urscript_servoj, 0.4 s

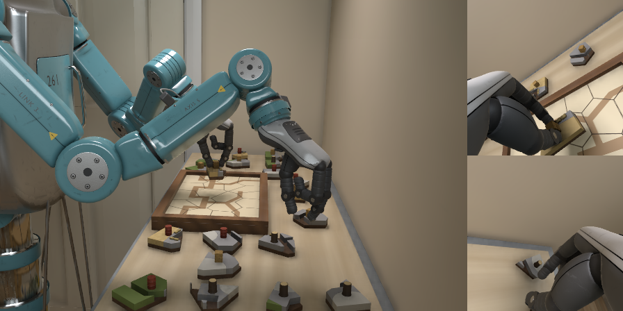R joints 40 3 -10 91 -22 -103 47, 564 -272 124, 0 0 -100, 67 -75 0, 12, tips 15 27 124, 16 64 125, 6 43 73. L joints 36 10 -51 118 -1 -109 58, 435 54 114, 1 -1 -100, -99 -14 -1, 1, tips 15 -35 125, 16 -59 125, 6 -44 70. Torso joints 373. Base. Camera 418 -948 377, 5 97 -24, 100 -5 2
servoj([0.6896, 0.0569, -0.1782, 1.5962, -0.3848, -1.7965, 0.8203]) # right
rq_move(224) # right
set_thumb([0.015, 0.027, 0.124]) # right
set_index([0.016, 0.064, 0.125]) # right
set_middle([0.006, 0.043, 0.073]) # right
servoj([0.6300, 0.1793, -0.8845, 2.0508, -0.0119, -1.9086, 1.0103]) # left
rq_move(252) # left
set_thumb([0.015, -0.035, 0.125]) # left
set_index([0.016, -0.059, 0.125]) # left
set_middle([0.006, -0.044, 0.070]) # left
set_torso([0.373])
set_base([0.000, 0.000, 0.0000])

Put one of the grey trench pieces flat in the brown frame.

servoj([0.8089, 0.0774, -0.1031, 1.2904, -0.4530, -1.6898, 0.9851]) # right
rq_move(225) # right
set_thumb([0.015, 0.029, 0.124]) # right
set_index([0.016, 0.066, 0.125]) # right
set_middle([0.006, 0.043, 0.075]) # right
servoj([0.6011, 0.0631, -1.0765, 2.1054, -0.0735, -1.9652, 1.0190]) # left
rq_move(254) # left
set_thumb([0.016, -0.039, 0.124]) # left
set_index([0.016, -0.057, 0.125]) # left
set_base([0.000, 0.000, 0.0002])
